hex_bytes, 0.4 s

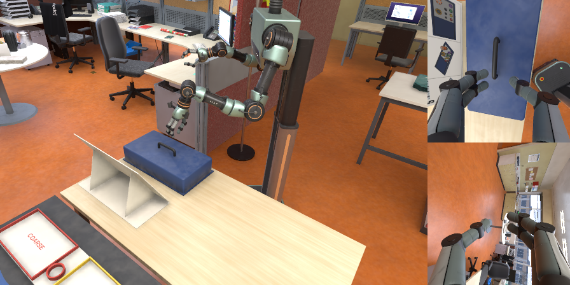R -155 594 1836, -95 31 -4, -31 -95 -2, 28, tips 0 -23 146, 12 22 146, -12 23 147. L -156 759 1234, -27 96 -2, 58 18 80, 35, tips 0 27 146, 12 -26 146, -12 -25 146. Base. Camera 966, 2 55 84, 100 -4 0

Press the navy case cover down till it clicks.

800800800800800800C698008008008008008008008008007C484271086F8947FCB78800800800800800800800800800800800800
